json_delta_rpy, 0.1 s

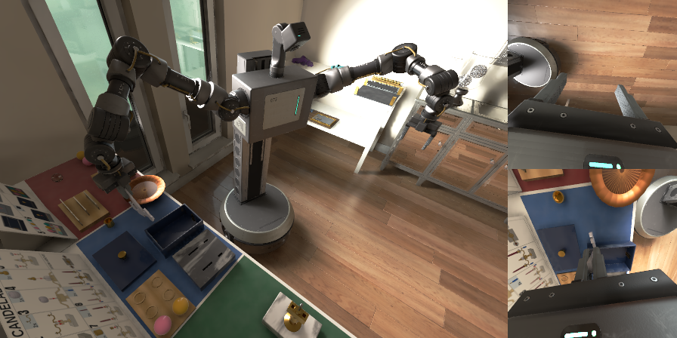R 225 -710 210, -4 6 -100, -47 88 7, 5. L 514 487 234, 0 0 -100, 98 22 0, 90. Camera 891 -631 833, -62 40 -67, 50 86 5

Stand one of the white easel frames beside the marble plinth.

{"right": {"position": {"x": 21.1, "y": 5.5, "z": 1.4}, "rotation": {"roll": -0.7, "pitch": -0.7, "yaw": 6.5}, "grip": 0.00}}
